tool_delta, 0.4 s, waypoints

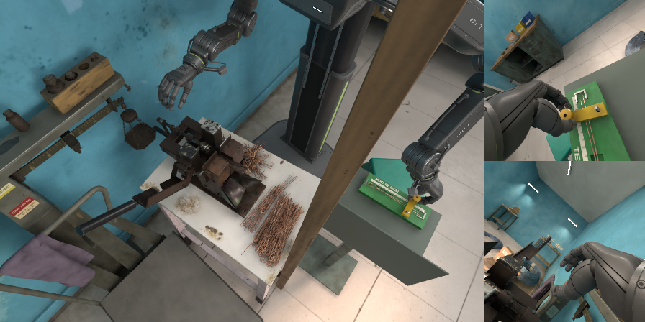R -202 640 556, -35 75 -57, -39 -67 -64, 35, tips 12 15 105, 18 63 106, 3 63 105, -10 64 102, -23 65 92. L 521 846 349, -10 99 3, -95 -11 30, 18, tips 14 -23 104, 20 -52 105, 6 -55 105, -8 -33 51, -18 -33 45. Base. Camera 925, -2 87 50, 100 2 0

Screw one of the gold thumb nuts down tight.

R500500499500500500501t500499500i500501500m500500500r500500500l500500500 L498501501498489596485t498488497i499505499m499506498r500499498l500500499 B500500500
